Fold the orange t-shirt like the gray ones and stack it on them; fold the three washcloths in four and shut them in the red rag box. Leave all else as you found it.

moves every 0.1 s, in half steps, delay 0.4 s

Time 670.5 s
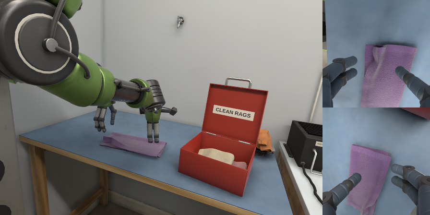C514 R500576425508592539505539408051t500465646i512534647m488534647e458504316 L449582451505600501529497596066t500542645i512459646m488459646e367513391

R487496520491470495500 L503510512496500495500
R485498520491470495500 L503510512496500495500
R486498522491468495500 L505510511497500495500
R485498520489468496500 L505510511497500495500
R486496522489466496500 L503510510496500495500
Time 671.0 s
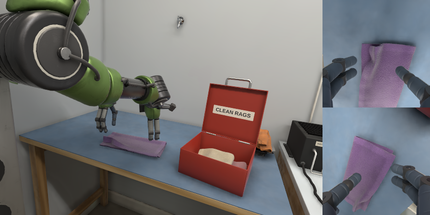C514 R498576429503594535523533409051t500465646i512534647m488534647e461506321 L449583453508600499530499596066t500542645i512459646m488459646e368513391

R485498520488466495500 L503512510496502495500
R485498523488466495500 L503512510496502495500
R484498521488466495500 L503514510496500495500
R484498521489466496500 L504514509497500495500
R484500521489466496500 L504514509497500495500
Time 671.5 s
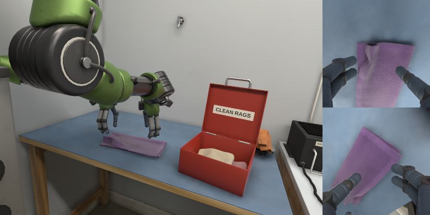C514 R495575433499596529544526414051t500465646i512534647m488534647e465509328 L451585455511599496529501596066t500542645i512459646m488459646e370513392

R484502521489466496500 L503516507497500495500
R484504521491466495500 L502516508496500495500
R484504521491466495500 L501516506496500495500
R483506519490466494500 L500516504496500495500
R485506519488466495500 L499516503497502495500
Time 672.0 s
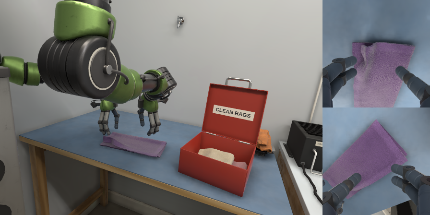C514 R492576437497598521564518425051t500465646i512534647m488534647e470512336 L452588457514599493530502595066t500542645i512459646m488459646e372513393

R484508517489468496500 L501516502
R485508519491470495500 L501514502
R484510517491470495500 L500514500499500498500
R486510516491472495500 L500514500
R486510516492472497500 L500514500
